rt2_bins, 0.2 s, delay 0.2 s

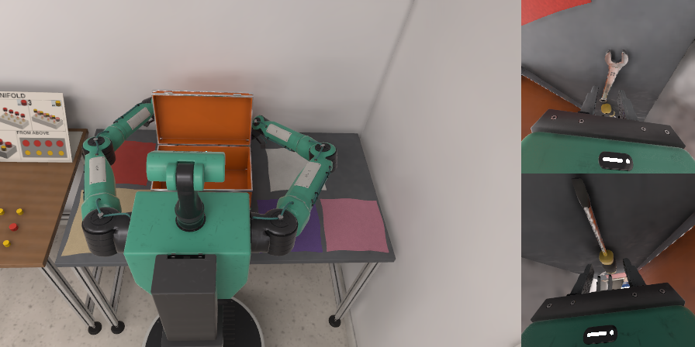R 709 -92 36, 0 73 -68, -100 -1 -1, 56. L 747 122 30, -22 -54 -82, 93 -37 0, 36. Base. Camera -514 -97 1329, 63 -9 -77, -4 -100 8

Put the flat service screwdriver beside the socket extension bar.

0 128 131 124 128 128 128 125 127 127 124 128 128 128 177 128 128 128
